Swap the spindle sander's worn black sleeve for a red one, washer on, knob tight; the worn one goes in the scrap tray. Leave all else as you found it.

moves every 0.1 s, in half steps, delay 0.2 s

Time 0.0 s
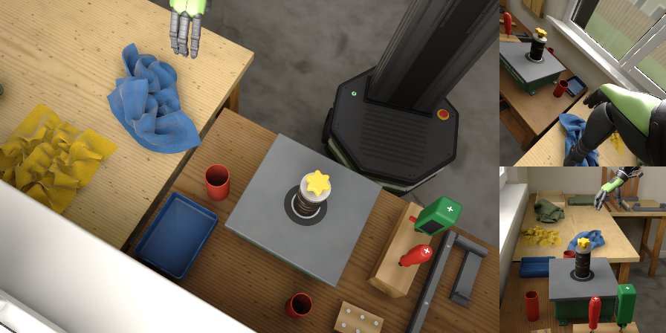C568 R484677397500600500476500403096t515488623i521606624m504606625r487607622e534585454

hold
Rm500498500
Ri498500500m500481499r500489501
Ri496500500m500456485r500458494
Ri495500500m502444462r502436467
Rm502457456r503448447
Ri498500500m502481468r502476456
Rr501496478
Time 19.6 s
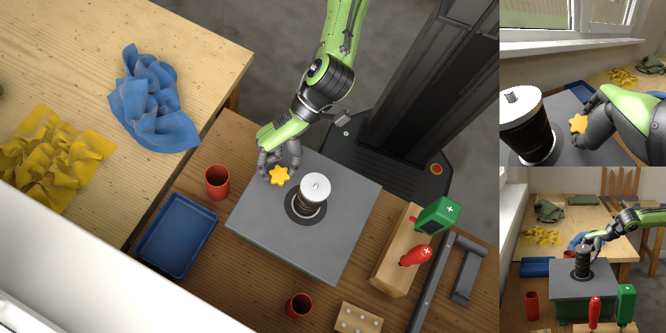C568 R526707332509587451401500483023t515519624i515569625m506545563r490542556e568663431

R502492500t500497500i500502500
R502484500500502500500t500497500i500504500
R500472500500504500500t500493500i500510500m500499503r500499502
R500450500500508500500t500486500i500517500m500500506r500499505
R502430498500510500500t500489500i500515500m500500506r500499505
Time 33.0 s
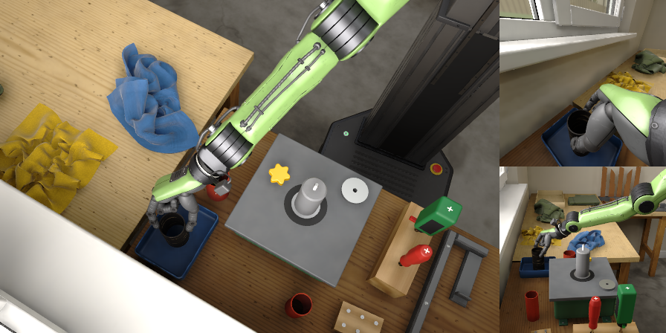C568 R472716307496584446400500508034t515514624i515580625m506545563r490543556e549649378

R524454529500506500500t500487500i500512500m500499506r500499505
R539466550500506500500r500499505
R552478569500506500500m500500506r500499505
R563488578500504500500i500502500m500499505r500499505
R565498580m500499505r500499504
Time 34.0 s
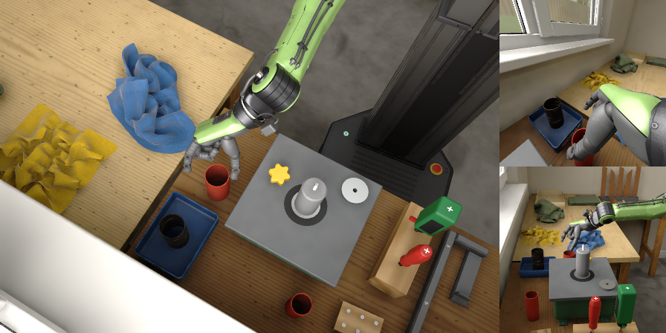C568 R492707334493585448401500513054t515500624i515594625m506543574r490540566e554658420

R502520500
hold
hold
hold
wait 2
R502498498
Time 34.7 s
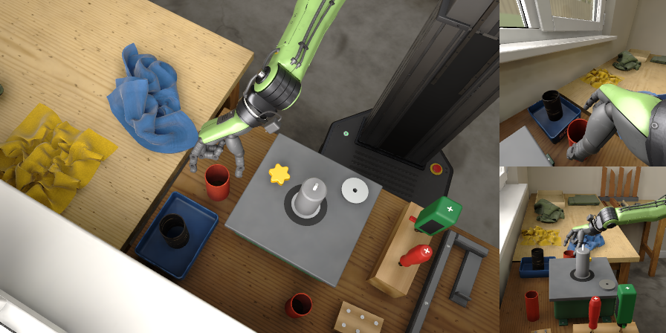C568 R494711335495585447400500510054t515500624i515594625m506543574r490540566e556658423

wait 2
R500500500
hold
R500504500t500506500i500496500
R500518498500496500500t500514500i500488500
R500532498500494500500i500488500
R500534500500494500500t500512500i500488500
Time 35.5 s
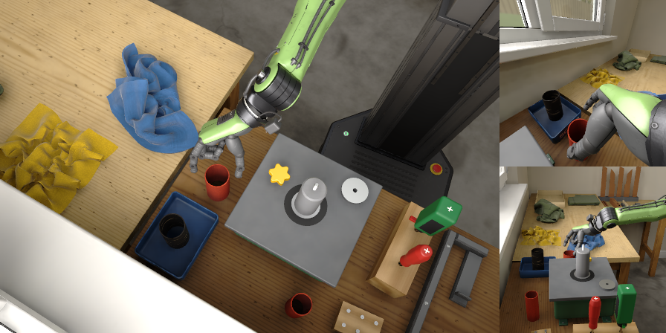C568 R494712335495585447400500510050t515502624i515592625m506543574r490540566e556658423

R500528500500494500500t500501500i500497500
R500518500t500505500i500495500m500500499r500500499
R500512500t501510499i501490499m500500497r500500497
Rt501518497i502483497
Rm500500497r500500497
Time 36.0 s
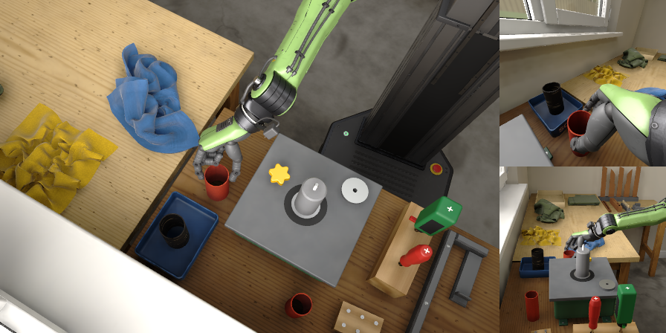C568 R494719335497585447400500505032t515514624i515579626m506543574r490540566e558660421

Rt500518497i501482497m500500497r500500497
Rm500500497
R500498500m500500497r500500497
R500488500500502500500i502483497m500500497r500501497
R500470500500504500500
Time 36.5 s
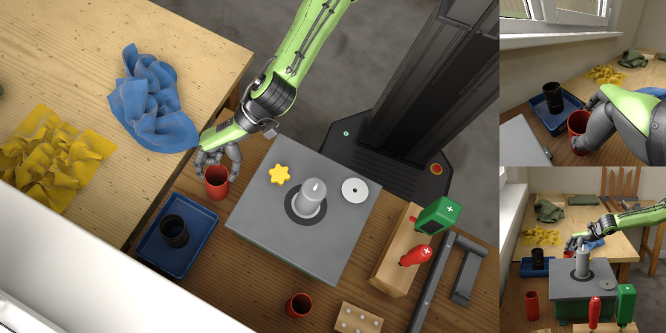C568 R494719335497585447400500505029t515516624i515577625m506543569r490540561e558660420

R500444498500510500500m500500497r500501497
R504424498500514500500
R514408495500516500500
R524398493500516500500t502518497m500501498r500501499
R535398488500512500500
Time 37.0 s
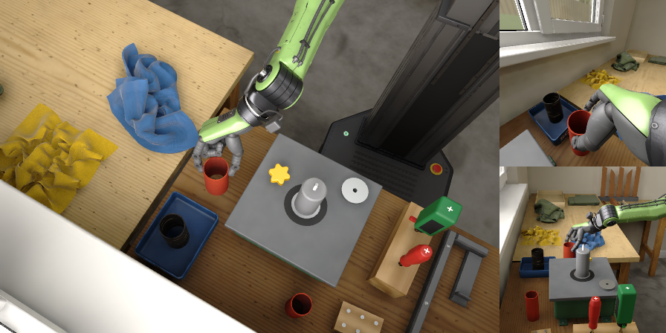C568 R494706335493585447401500513029t515516624i515577625m506544565r490541557e555658423

R545400483500508500500
R555406479
R561410476500498500500
R567416476500494500500
R569420474500490500500
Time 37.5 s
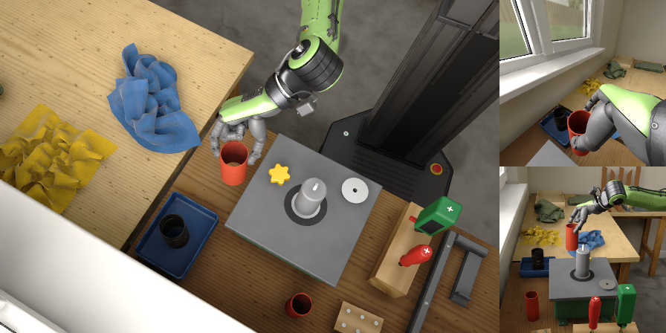C568 R505681331489585448402500521030t515516624i515577625m506544563r490542556e552655423

R572422472500484500500
R578428471500480500500
R582436469500476500500
R582444469500472500500
R574464472502472500500
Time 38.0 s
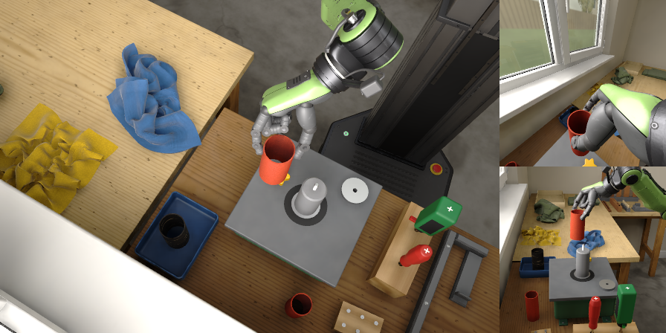C568 R523660324495585447400500509030t515516624i515577625m506544563r490542556e555659412

R563488476502474498500
R543516483500480498500
R523538491498486500500
R510544497500492500500
R504538500500496500500
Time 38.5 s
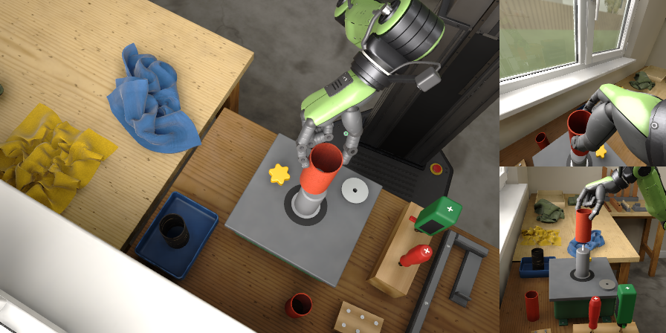C568 R539656318506585448401500487030t515516624i515577625m506544563r490542556e565665402

R502522498
R502508498500500500500
R502500500500500500500
hold
R500500500
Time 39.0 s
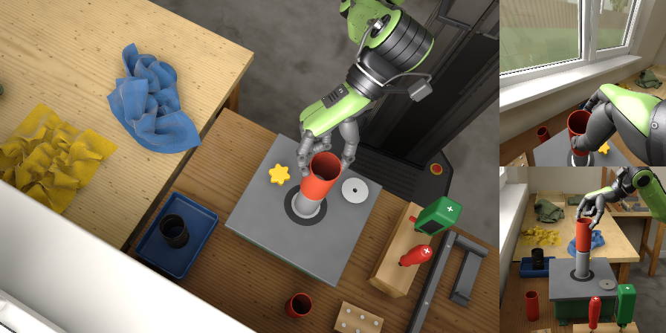C568 R540663318508585448401500484030t515516624i515577625m506544563r490542556e568667407

hold
R500502498
R502504496500498500500
R504508498
R504510500500498500500
R502512500
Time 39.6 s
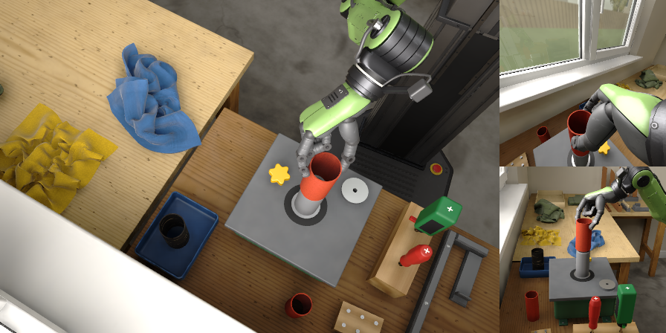C568 R540663318509585448401500484030t515516624i515577625m506544563r490542556e568667407

R500510498500498500500
R500510500
R500512500
R500512500
R500508500
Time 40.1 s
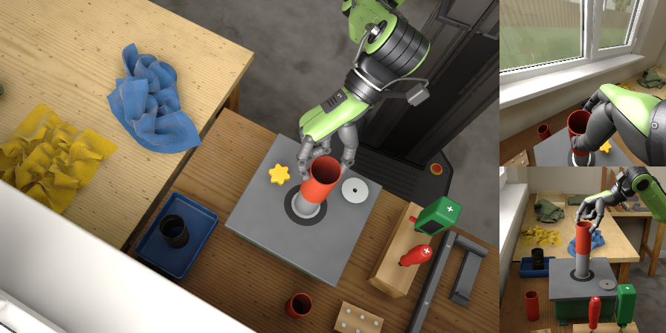C568 R540666318510585448402500482030t515516624i515577625m506544563r490542556e570667409

hold
hold
hold
R500510500500498500500
R500524500500496500500
R500542500500494500500
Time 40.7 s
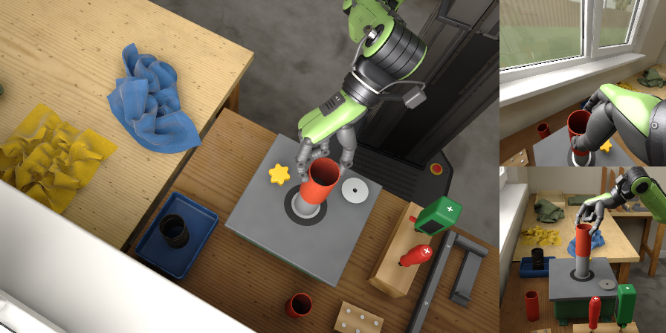C568 R540668318510585448402500482030t515516624i515577625m506544563r490542556e570667410

R500556500500494500500
R500566500500494500500
R500568500500492500500
R500558500
R500542500498496500500
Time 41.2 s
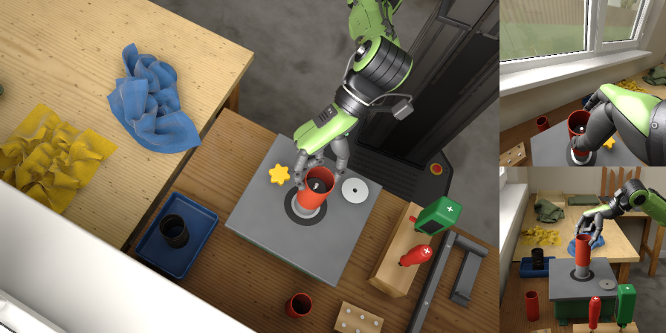C568 R540679318512585449403500478030t515516624i515577625m506544563r490542556e573668415

R500528500
R500518500500498500500
hold
hold
Rt501513498i501487498r500501500
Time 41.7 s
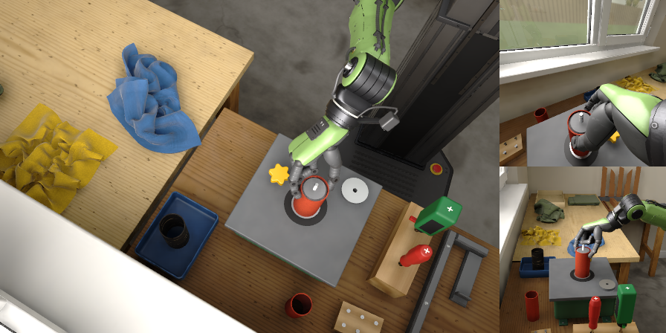C568 R540689318514585449403500474030t515516624i515577625m506544563r490542556e576669419

R500496498t500505500i500495500r500501500
R500484498500502500500t500499500i500501500r500499500
R500470498t500498500i500502500r500499500
R500458498500504500500t500497500i500503500
R502452500502504500500t500496500i500504500
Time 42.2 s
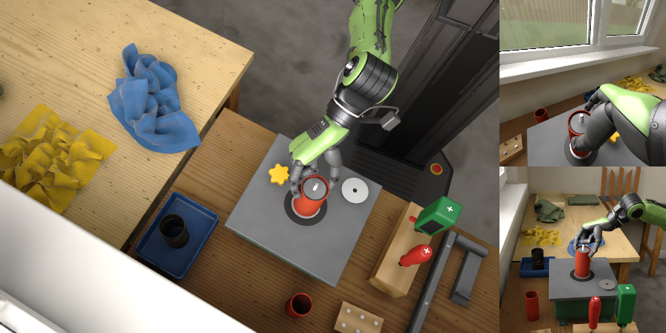C568 R540688318514585449403500475032t515515624i515579625m506544563r490542556e576669419

R510456495504500502500t500488500i500511500m500499505r500499504
R517462491508494504500t500486500i500513500m500500506r500498506
R528474492514486503500m500501507r500499508
R534482496518480505500m500500506r500499506
R536494500522474507500m500499505r500500504
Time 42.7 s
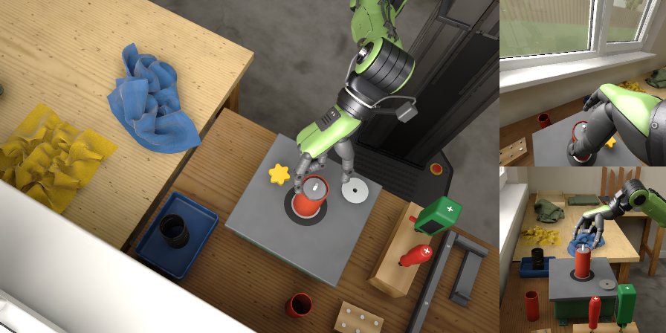C568 R543677317513587452404500473051t515502624i515592626m506544568r490540560e574669413

R536500502523472509500
R536506504521470509500m500500502
R534510504519468511500
R532514506517468511500
R532518506515468511500
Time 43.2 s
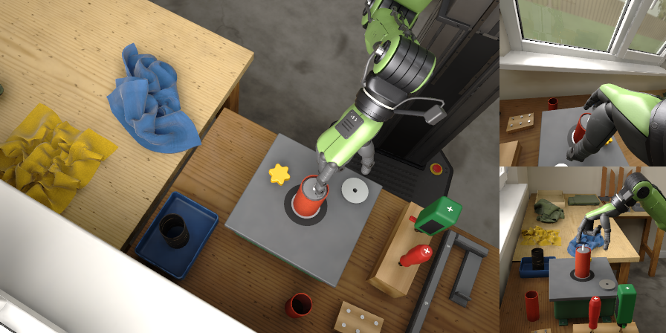C568 R552677318515595473413500451056t515499624i515594625m506543574r490540566e580671405

R532522506515468511500
R530526506515466511500
R531530508513466511500
R529536510511466513500
R529544512509468514500
